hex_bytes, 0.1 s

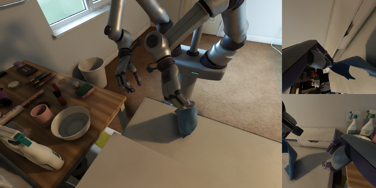R -49 451 480, 48 77 -41, -55 -10 -83, 40, tips 17 23 136, 25 80 138, 5 80 138, -14 80 133. L 144 404 319, 67 70 -25, 30 5 95, 0, tips 16 -46 138, 23 -58 139, 6 -56 139, -12 -53 133. Camera 1358, -3 73 69, 100 5 0

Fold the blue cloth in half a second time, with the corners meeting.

84784286D83A88D7FE9FE8008008008008008008008008008008008007647E679A83C75789EFFF800800800800800800800800800800800800
